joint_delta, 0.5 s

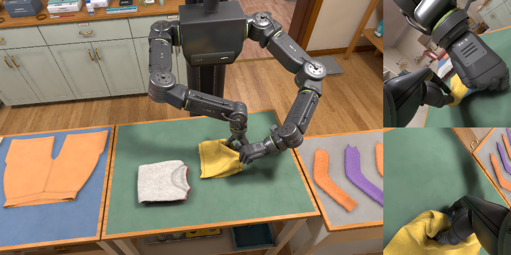R joints 87 8 -105 83 81 -67 -10, 493 34 827, 10 -52 -85, 10 86 -51, 26, tips 13 13 104, 13 66 105, 5 37 62, -8 34 55, -18 33 50. L joints 73 34 -84 71 132 -51 -76, 579 54 871, 6 -34 -94, -2 94 -34, 0, tips 11 -32 105, 14 -44 106, 5 -38 53, -9 -36 47, -18 -35 43. Torso joints 671. Base. Camera 1081 -155 1695, -64 3 -77, 9 100 -4

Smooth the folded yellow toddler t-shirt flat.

R496470505474502494503502t500498501i500500499m500500501l500500500 L500500500500500499500500t504476489i504522489m500500500r500500500l501501500 B500500500
